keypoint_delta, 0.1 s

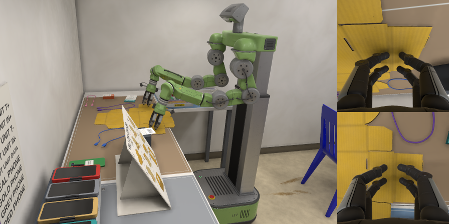R -149 627 1827, -30 94 -14, -19 8 98, 21, tips 18 -19 147, 18 18 147, -18 23 148, -18 -23 148. L -76 638 1441, -36 93 -8, 10 -5 -99, 19, tips 19 20 147, 18 -15 146, -18 -17 147, -18 17 147. Base. Camera 1464, 1 35 93, 100 -3 0

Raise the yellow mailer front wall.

R489478515521488460513503465t500498500i500503500m500500499r500501499 L521496523482487479490498495t499502500i500495500m500498500r500502500 B500500500
